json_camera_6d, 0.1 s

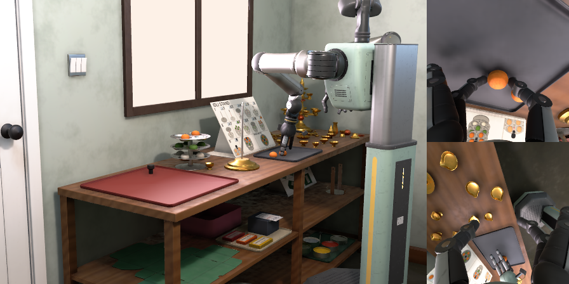R 642 -170 2893, 0 99 17, 64 13 -76, 69, tips 0 -44 145, 23 102 129, 0 43 146, -23 100 131. L 347 47 2668, -20 95 22, -26 16 -95, 34, tips 0 26 146, 23 -99 133, 0 -26 147, -23 -100 132. Base. Camera 532, 0 -98 -17
{"right": {"position": [0.642, -0.170, 2.893], "rotation": [0.771, -0.110, 0.628, 0.637, 0.128, -0.760], "gripper": 0.069, "thumb": [0.000, -0.044, 0.145], "index": [0.023, 0.102, 0.129], "middle": [0.000, 0.043, 0.146], "ring": [-0.023, 0.100, 0.131]}, "left": {"position": [0.347, 0.047, 2.668], "rotation": [0.944, 0.250, -0.216, -0.261, 0.163, -0.951], "gripper": 0.034, "thumb": [0.000, 0.026, 0.146], "index": [0.023, -0.099, 0.133], "middle": [0.000, -0.026, 0.147], "ring": [-0.023, -0.100, 0.132]}, "base": [0.000, 0.000, 0.000]}

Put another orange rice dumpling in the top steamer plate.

{"right": {"position": [0.642, -0.170, 2.893], "rotation": [0.771, -0.110, 0.628, 0.637, 0.128, -0.760], "gripper": 0.069, "thumb": [0.000, -0.044, 0.145], "index": [0.023, 0.102, 0.130], "middle": [0.000, 0.043, 0.147], "ring": [-0.023, 0.103, 0.128]}, "left": {"position": [0.347, 0.048, 2.668], "rotation": [0.944, 0.250, -0.216, -0.261, 0.163, -0.951], "gripper": 0.018, "thumb": [0.000, 0.023, 0.144], "index": [0.023, -0.098, 0.133], "middle": [0.000, -0.019, 0.145], "ring": [-0.023, -0.098, 0.133]}, "base": [0.000, 0.000, 0.000]}
